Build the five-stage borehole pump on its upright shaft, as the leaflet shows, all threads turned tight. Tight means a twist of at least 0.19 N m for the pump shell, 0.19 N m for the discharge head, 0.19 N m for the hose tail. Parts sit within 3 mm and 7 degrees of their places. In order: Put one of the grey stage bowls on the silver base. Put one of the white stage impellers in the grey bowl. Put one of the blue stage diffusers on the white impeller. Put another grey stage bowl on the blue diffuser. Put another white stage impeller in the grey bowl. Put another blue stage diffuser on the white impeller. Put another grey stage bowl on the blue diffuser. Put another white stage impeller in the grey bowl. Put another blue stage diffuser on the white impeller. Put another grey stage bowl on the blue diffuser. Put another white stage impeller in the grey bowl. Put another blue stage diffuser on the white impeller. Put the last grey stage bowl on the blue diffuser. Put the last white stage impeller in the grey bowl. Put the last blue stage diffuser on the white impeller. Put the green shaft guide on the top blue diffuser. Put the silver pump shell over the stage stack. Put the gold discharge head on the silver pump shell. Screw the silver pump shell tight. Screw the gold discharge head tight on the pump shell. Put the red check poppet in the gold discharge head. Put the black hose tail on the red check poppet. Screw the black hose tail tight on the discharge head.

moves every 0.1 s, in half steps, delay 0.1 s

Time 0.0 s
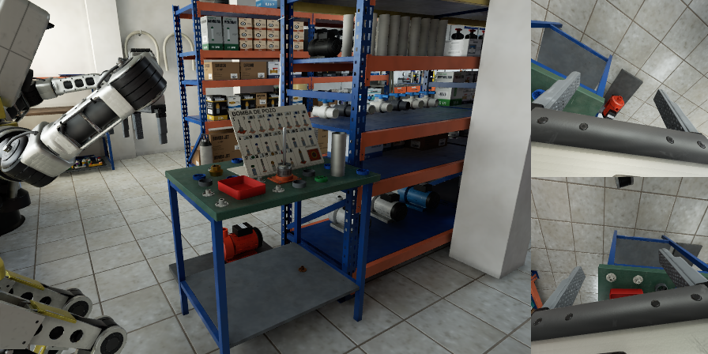C517 R419547494500600500423500563110e440505427 L354560590500600500423500563110e286516568

hold
R500496500 L500496500
R500482500e500482500 L500482500e500482500
R500466500e500464500 L500466500e500464500
R500452500e500454500 L500452500e500454500
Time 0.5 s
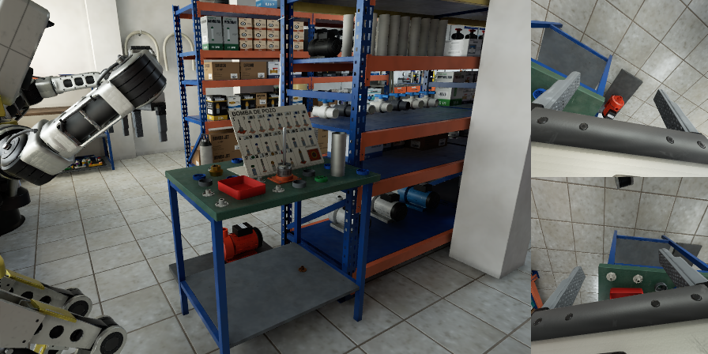C517 R419543494500600500423500563110e440501427 L354556590500600500423500563110e286512568

R500446500e498454501 L500446500e502454499
R500448500e498456501 L500448500e502456499
R500458500e500458500 L500458500e500458500
R500460500e500458500 L500460500e500458500
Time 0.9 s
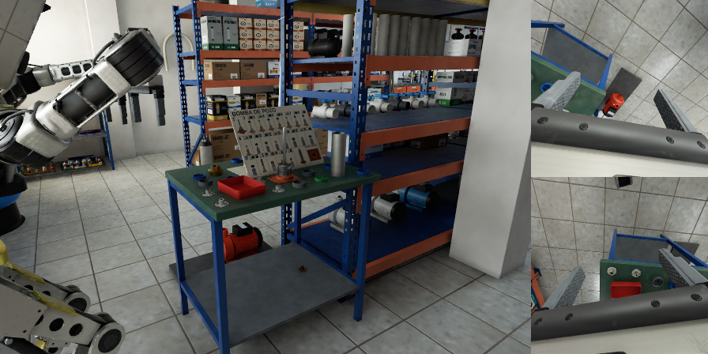C517 R419533494500600500423500563110e440491427 L354545590500600500423500563110e286503568

R500460500e500458500 L500460500e500458500
R500464500e502460499 L500464500e498460501
R500478500e503468498 L500478500e498468501
hold
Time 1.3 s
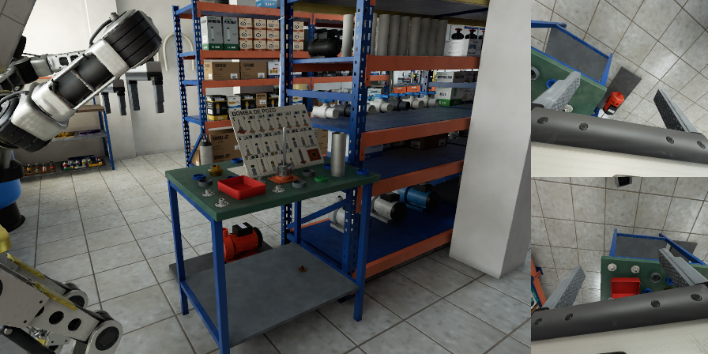C517 R419525494500600500423500563110e440483427 L354538590500600500423500563110e286495568

hold
hold
hold
hold
hold
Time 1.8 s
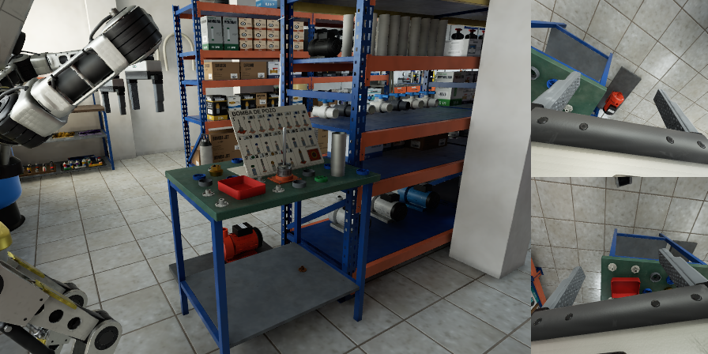C517 R419526494500600500423500563110e440483427 L354538590500600500423500563110e286494568

L504502502502500499500
L509506506507502495500
L515510511510504490500
L521512517514506488500e492516506
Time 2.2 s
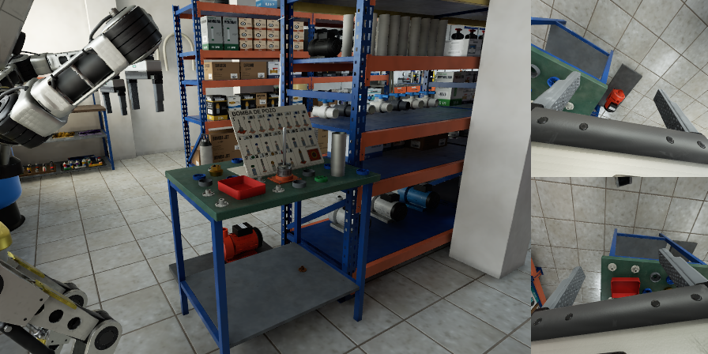C517 R419525494500600500423500563110e440483427 L356539591503600504424500565110e285495569

L529514521519508485500e493522507
L536514524522512480500e489524508
L543510526529514475500e486526507
L550504526533518470500e483528507
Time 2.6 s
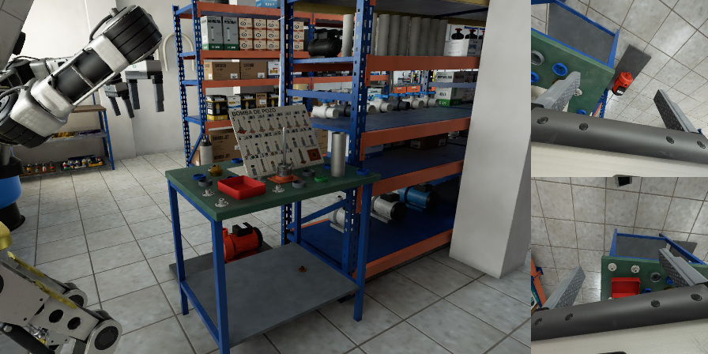C517 R419525494500600500423500563110e440483427 L363542596518596520429499570110e283500570

L558498523535522466500e480532506
L563490520538526464500e477536506
L564482512541532461500e475542505
L563474500547538460500e473544504
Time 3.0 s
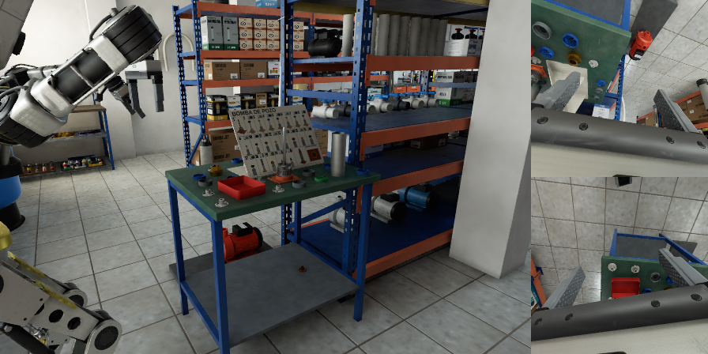C517 R419526494500600500423500563110e440483427 L376540600547580538443495582110e279508572

L561462487552542459500e470544502
L551446479556544458500e464542498
L532426487565542460500e457542494
L505408504577538464500e448538488
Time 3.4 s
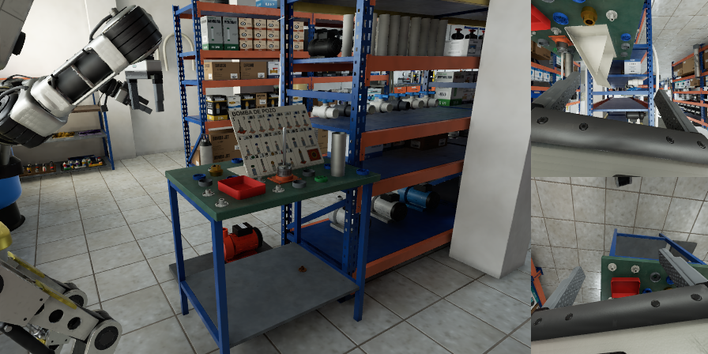C517 R419525494500600500423500563110e440483427 L386529597579543544466471590110e272517571

L481398511587532471500e440536483
L465398505593526477500
L456410489599524485500
L451426468602522492500
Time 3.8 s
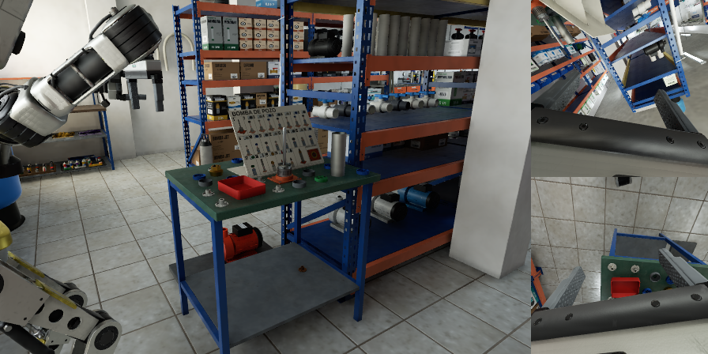C517 R419525494500600500423500563110e441483427 L380509598592499539474423559110e259522567

L449444451605522500500
L449468438605522507500
L452492431604522513500
L455516429601522520500
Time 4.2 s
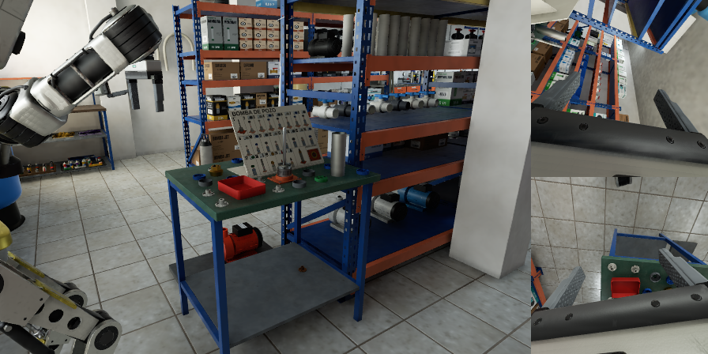C517 R419525494500600500423500563110e441483427 L369501585597482514483402491110e247525560

L458538429597522528500
L457556435593522533500
L455572446587522537500
L453582460581522539500
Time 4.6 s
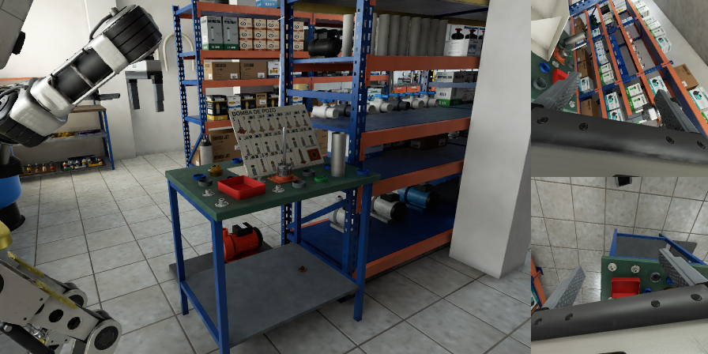C517 R419525494500600500423500563110e441483427 L360512572600504492497428431110e238522552

L449586469572522540500
L447584480563520541500
Re498500501 L446578489557518540500e479480473
L446572496549518539500e483476475
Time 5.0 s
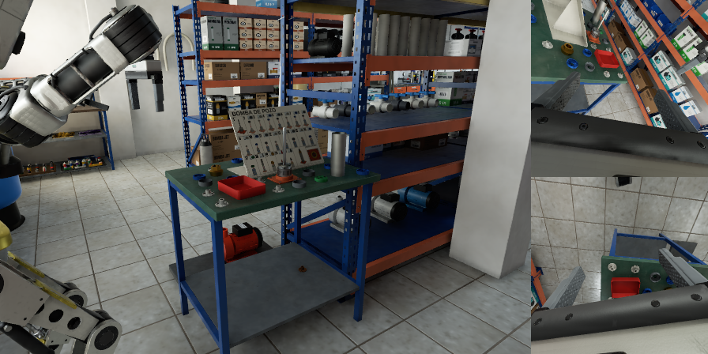C517 R419525494500600500423500563110e440483427 L349530567592538488500469405110e233519545

L448562502541516537500
L453548506534512532500
L459540507528510527500
L467530506519508521500
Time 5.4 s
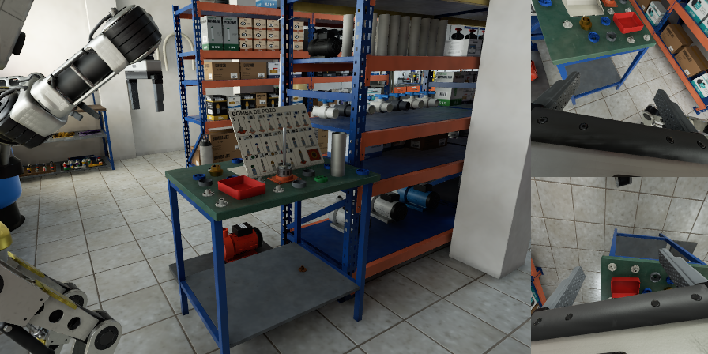C517 R419525494500600500423500563110e440483427 L338541568579561493495495400110e230515541

L477518506512506514500
L490510502506502508500
L496504501
L500500500500500500500
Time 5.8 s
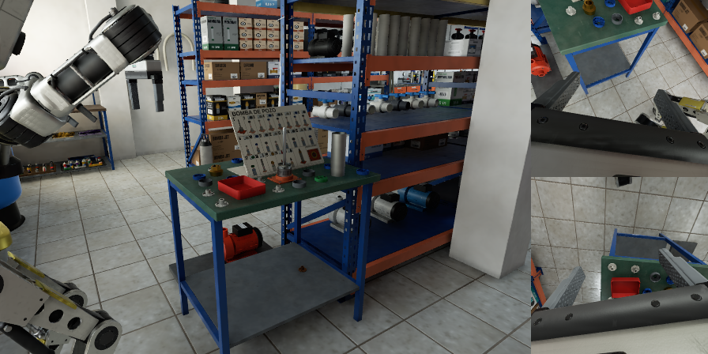C517 R419525494500600500423500563110e440483427 L335544568574567494492500400110e230515541

hold
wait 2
R498502501501502502500
R498504504501504504500
R497508507503508508500e511518505
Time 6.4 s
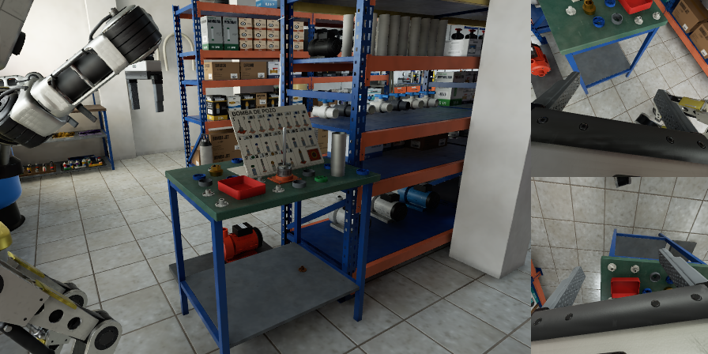C517 R419526495499600500424499564110e441483427 L335544568574567494492500400110e230515541

R495510511506512513500e517530503
R495512513507516517500e520536501
R493514515508520521500e521540502
R494516516507526524500e522546500
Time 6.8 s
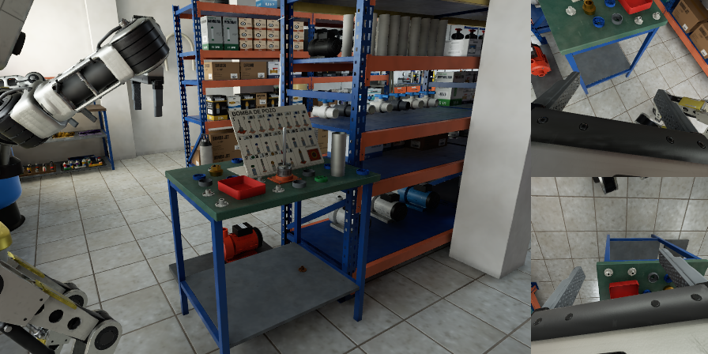C517 R418528497487599506432487572110e445490427 L335544568574567494492500400110e230515541

R497518517505530528500e522554497
R500516517504534531500e523562494
R504516517506538533500e521566488
R512516514504544534500e516564481
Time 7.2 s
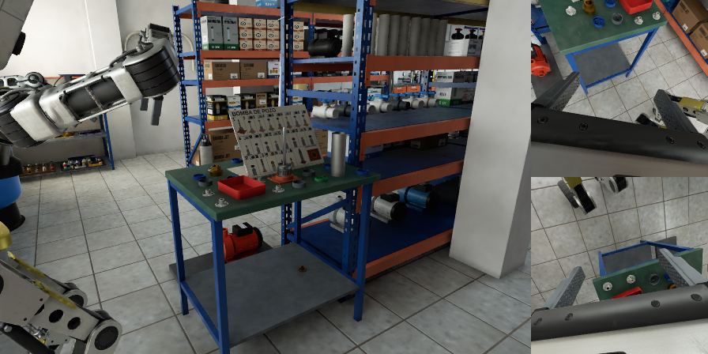C517 R418532501468594515457471586110e449503426 L335544569574567494492500400110e230515541

R517516510501546536500e512562475
R522516507499548537500e508562473
R529518504496550537500e504564468
R536518499493552536500e500556461
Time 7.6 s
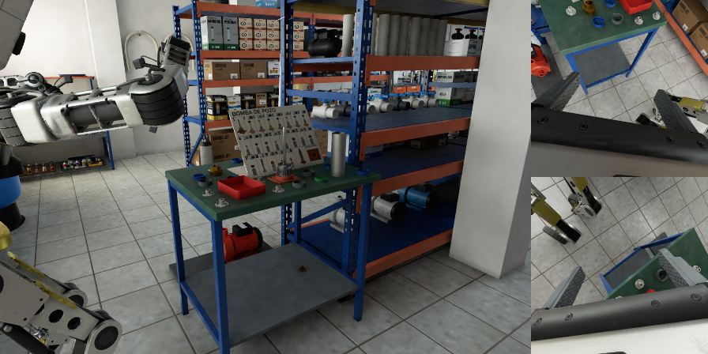C517 R423535503452583529498466594110e451516420 L335544568574567494492500400110e230515541

R539518497492552535500e498548462
R541518493490550531500e493542461 Le500498500
R544520489489548530500e490538461
R541518486489546527500e489530464
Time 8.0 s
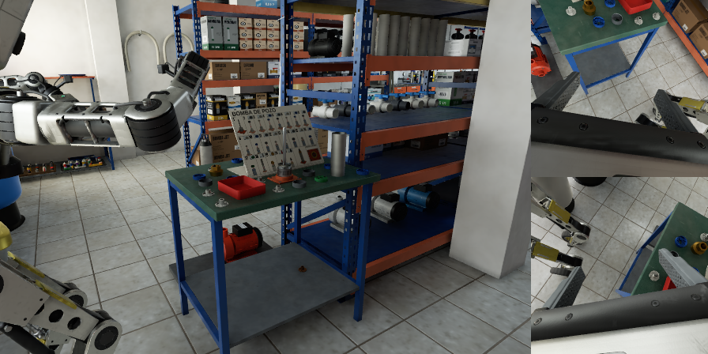C517 R431539501447573543540477589110e450526411 L335544569574567494492500400110e230514541

R540516484490542524500e489522466
R537514484490536521500e489516471
R534514486491532518500e489510471
R530512487491528516500e490510475
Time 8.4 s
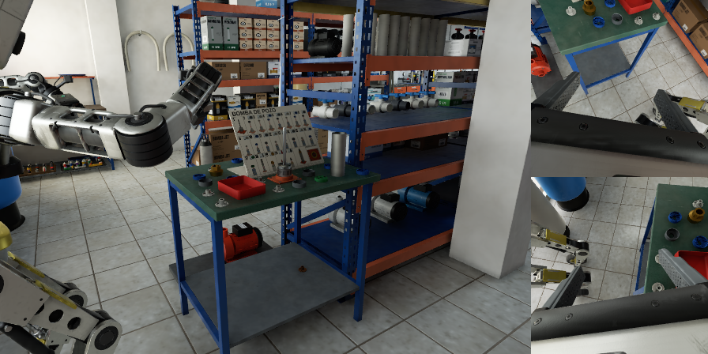C517 R440543498449568553566492574110e447529404 L335544568574567494492500400110e230515541

R524508488494522512500e493504483
R518506490496516508500e495502489
R510504493496510505500
hold
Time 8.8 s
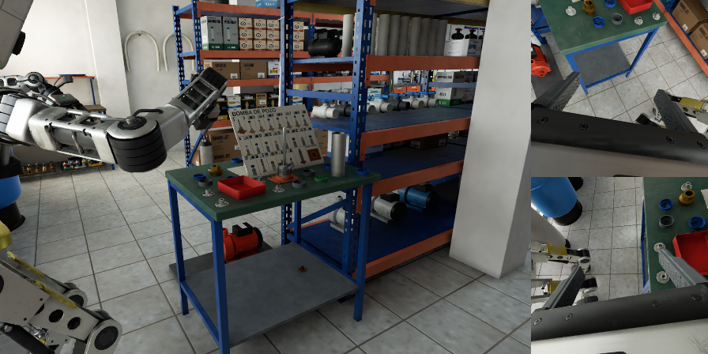C517 R444544496451567556576500565110e446530401 L335544568574567494492500400110e230514541

hold
R500500500
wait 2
B504500496
B513500487
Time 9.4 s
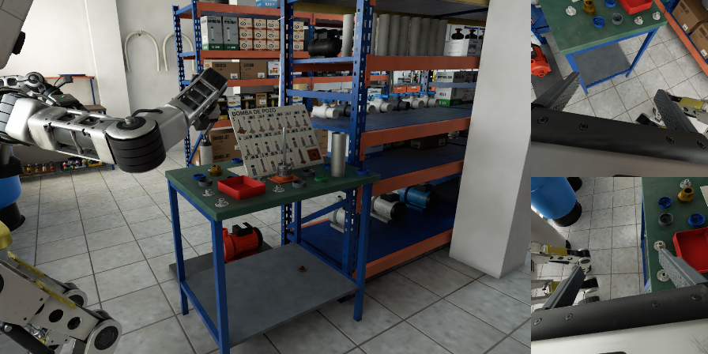C517 R444544496451567556576500565110e446530401 L335544568574567494492500400110e230514541

B526499474
B539499461
R503502501 B550498450
L503502501 B557497443
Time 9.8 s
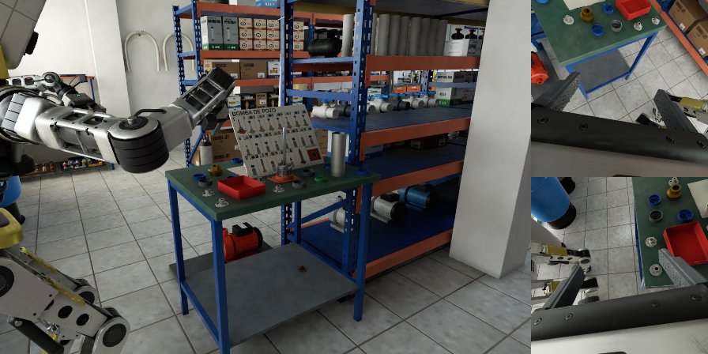C517 R455544494457567561581500558110e450530400 L353544576573567488484500401110e250514562

R502502499 B562496438
L503500498 B564496436
B563497437
B558497441
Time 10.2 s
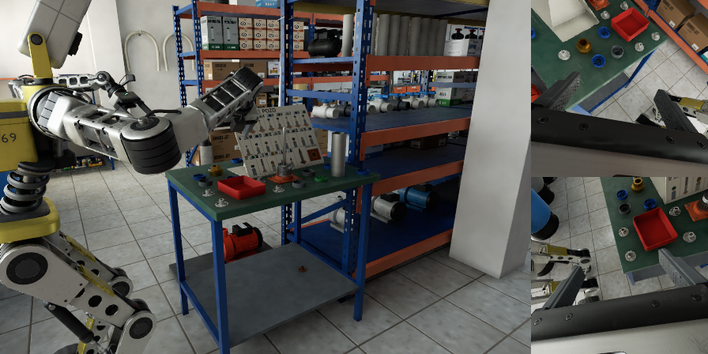C517 R479544489468567567591500542110e456530397 L394544588570567474466500406110e290514594

B551497448
B542498457
L497498499 B531499469
R498498501 B518500482
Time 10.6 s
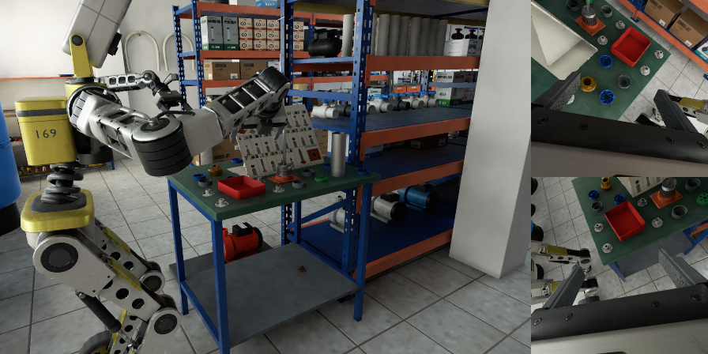C517 R497544481478567571596500529110e460530394 L428544592565567464452500412110e322514611

L496498501
R498498501
hold
hold
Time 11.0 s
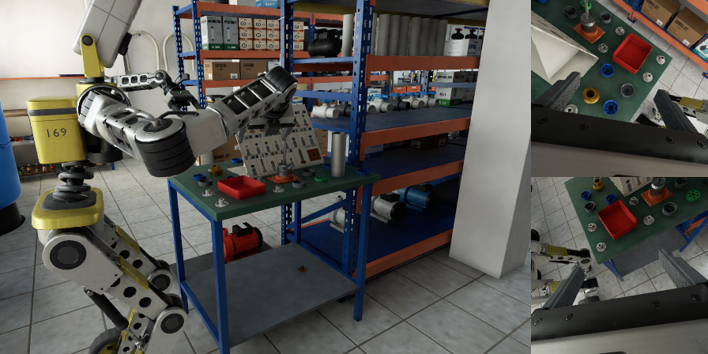C517 R499544481480567572596500527110e461530394 L431544592565567463451500413110e324514612

hold
hold
R487512516500498500460 L503516491500508500460
R472526534500496500460 L509536482501518502460
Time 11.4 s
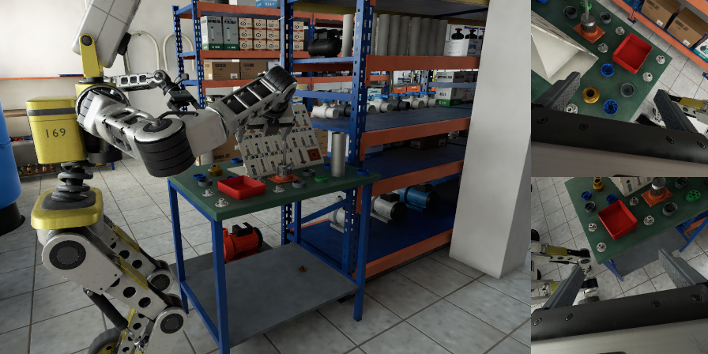C517 R499544481480567572596500527110e461531394 L432544592565567463450500413110e325515612

R455544558499494498460 L516562470501532502469
R440556575497494499475 L518582459501542502500
R430564585497492499500 L519596450501548502500
R428566586497492499500 L521600449504550502500
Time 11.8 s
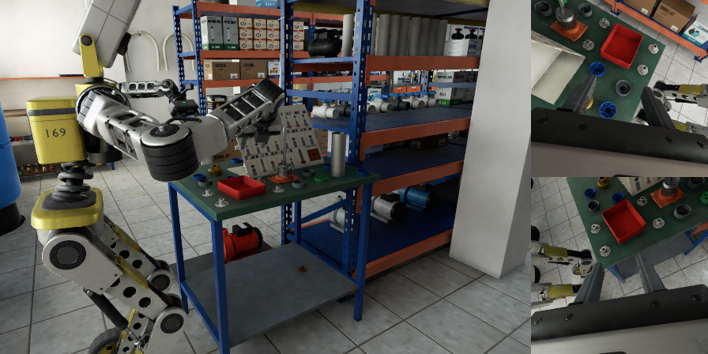C517 R488554494477568570595500531046e464536398 L435559585552568449430500429068e336523618

R430566588499492498500 L522600451504552502500
R430566588500492500500 L520600452504550502500
R428566586500492500500 L517596454503548501500
R428566586497492499500 L515588458503544501500
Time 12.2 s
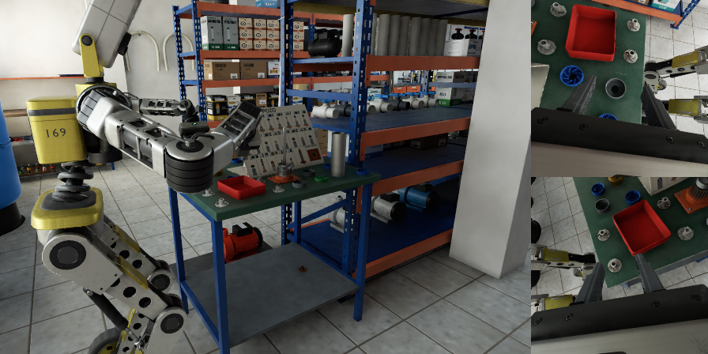C517 R473569513473569567593500537046e470546409 L439580574529570434409500460068e354539621

R428566586497492499500 L513566469501534502500
R428566586499492498500e518546582 L508544480501522502500
R430564585499492498500 L503520491503510501500
R436560579499492498500 L501506497502504499500
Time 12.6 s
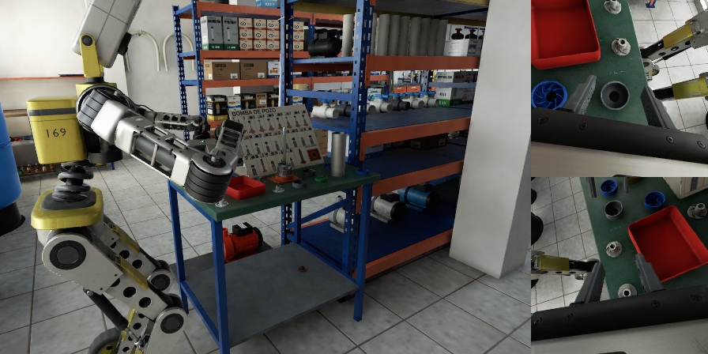C517 R457583532469570565590500543046e474556427 L441593568513570430402500481068e364546619

R450546561499494498500
R467532540
R485516520
hold
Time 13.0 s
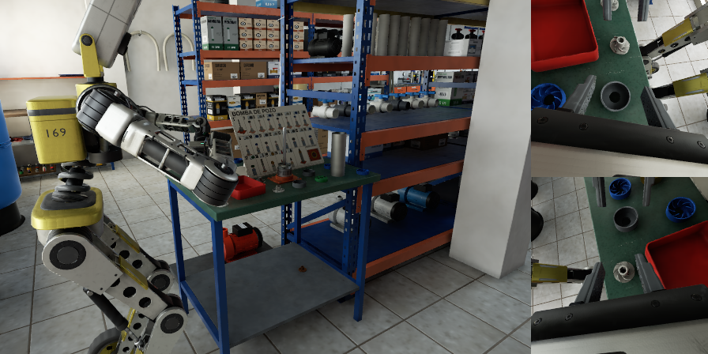C517 R448592543467571563589500546046e473562438 L441593568513571430402500482068e364546619

R503500501500500500500
hold
R500498500 L500502500
L500512500
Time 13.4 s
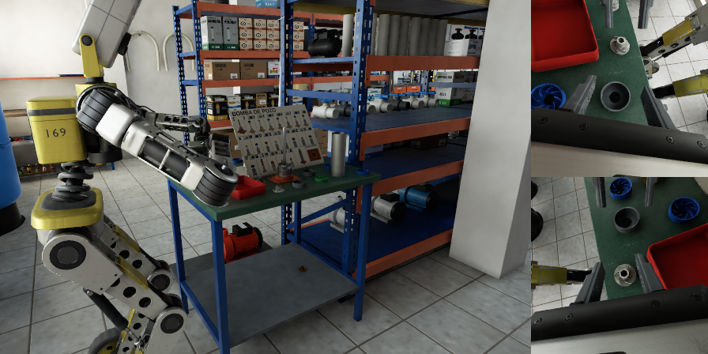C517 R448592544467571563589500546046e473562438 L441593568513571430402500482068e364546619

L500526500
L500536500e503506498
L500540500
L501532502
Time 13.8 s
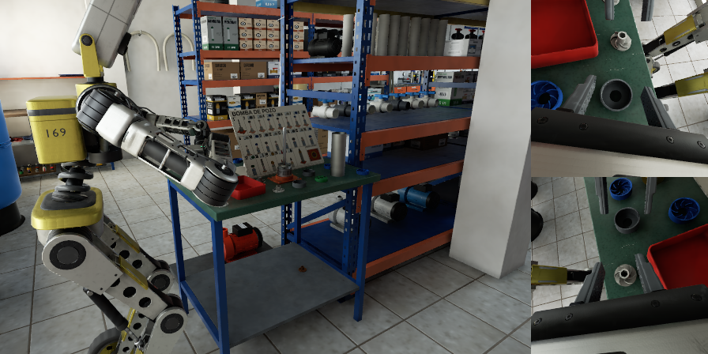C517 R448592544467571563589500546046e473562438 L441599568513571430402500482068e364548619

L500526500
L500514500
hold
hold
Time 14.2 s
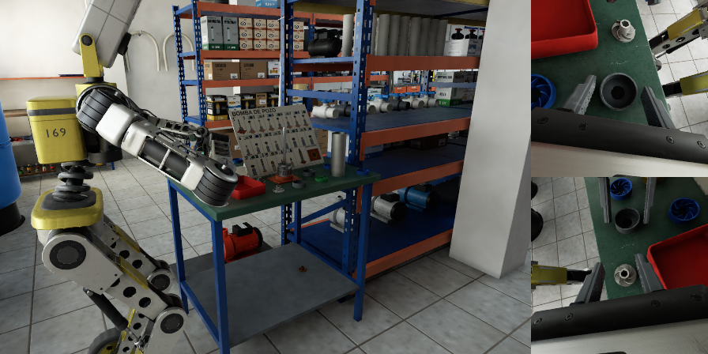C517 R448592544467571563589500546046e473562438 L441603568513571430402500482068e365549618

L500500500500498500481
hold
hold
hold
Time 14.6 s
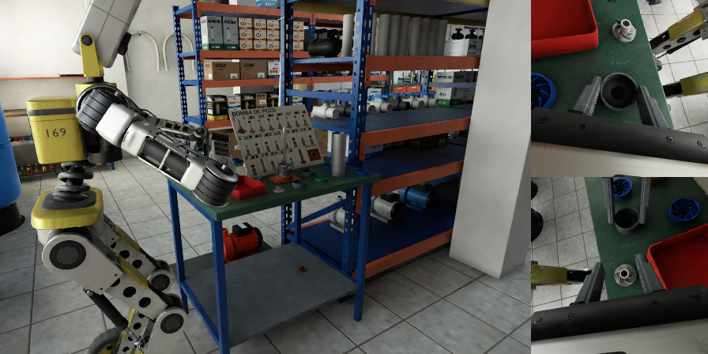C517 R448592544467571563589500546046e473562438 L441603568514571430402500481052e364549618

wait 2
L500488500
L500466500
L500450500
L500446500
L500460500
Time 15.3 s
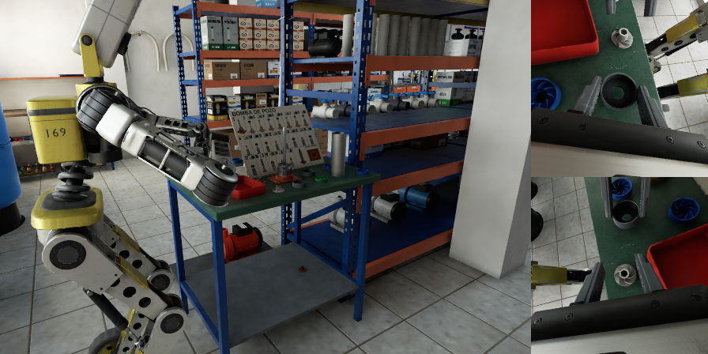C517 R448592544467571563589500546046e473562438 L441596568514571431402500481052e364546619

L500480500
hold
hold
hold
